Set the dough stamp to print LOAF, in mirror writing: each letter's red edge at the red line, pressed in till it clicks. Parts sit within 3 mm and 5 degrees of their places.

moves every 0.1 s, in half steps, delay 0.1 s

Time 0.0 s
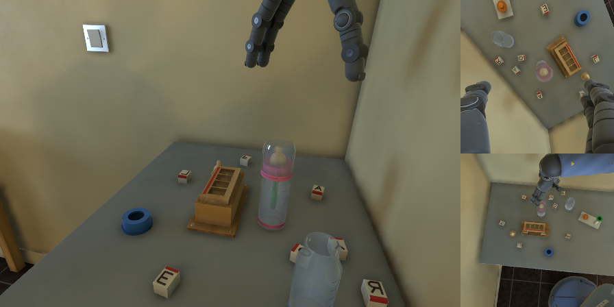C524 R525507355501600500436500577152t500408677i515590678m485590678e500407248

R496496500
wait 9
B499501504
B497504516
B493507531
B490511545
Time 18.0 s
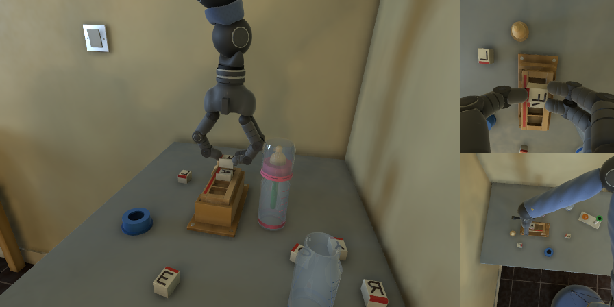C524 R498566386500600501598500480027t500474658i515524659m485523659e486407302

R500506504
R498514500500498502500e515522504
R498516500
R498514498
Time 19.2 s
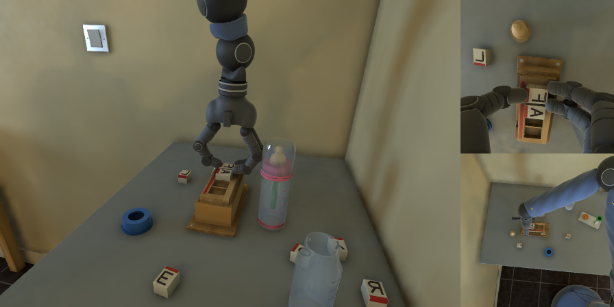C524 R498572387497600502598503483027t500474657i515524659m485524659e490412304

R498528498500500500500
R498526498
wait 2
R498508498t500511496i500491497m500491497
R498494498t500501500i500499500m500499500
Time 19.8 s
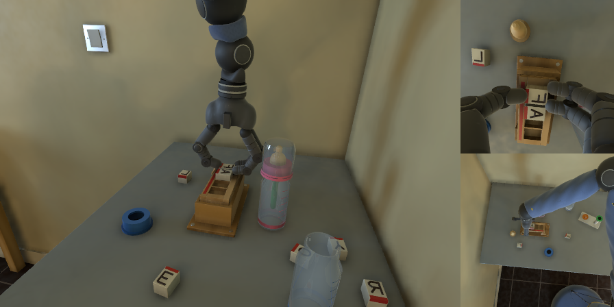C524 R498573387498600502598503483027t500474657i515524658m485523658e490412304

R498490498t500498500i500501500m500501500
R496484500t500497500i500503500m500503500
R496458500t500497500i500504500m500503500
R496428498t500495500i500507500m500507500
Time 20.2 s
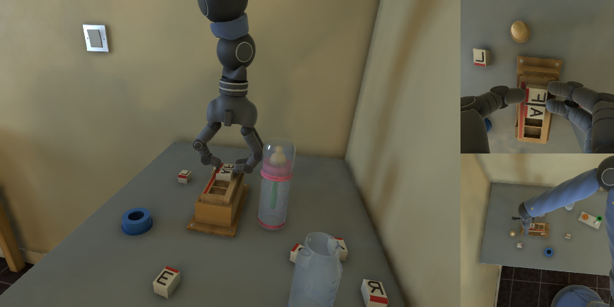C524 R499569387497600502598503483033t500470657i515526658m485526658e489410302

R498398496500502498500t500496501i500506501m500506501
R499380492498504498500t500497501i500505501m500505501
R506376483498508500500m500503501e478462444
R517380472498514500500e495488422
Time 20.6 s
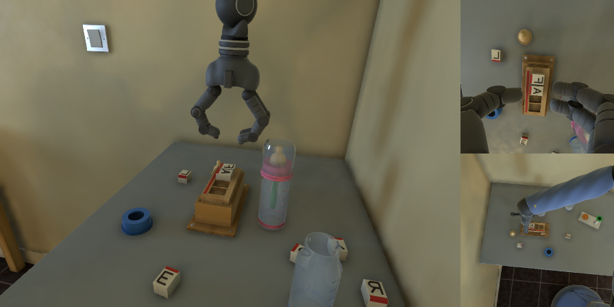C524 R499546385498600502598502480043t500466658i515532659m485532659e482399291

R534400446498518500500i500501501m500501501e497496416
R548424424498520500500
R558448407498522500500
R563470396496522500500
